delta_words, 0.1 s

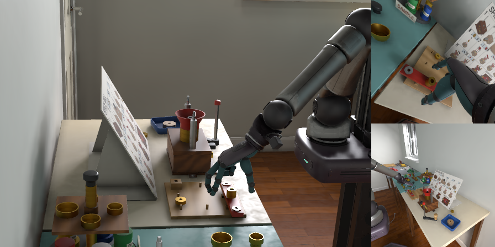R 153 748 1492, 0 100 0, -99 0 -12, 94, tips 15 -8 124, 23 99 126, 6 103 125, -9 40 66, -21 39 60. Base. Camera 801, 1 35 94, 100 -4 0

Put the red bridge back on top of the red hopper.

R right 1 down 19 tipaway 0 close 22t500514501i500494499m500488500r500500499l500500500 B500500500
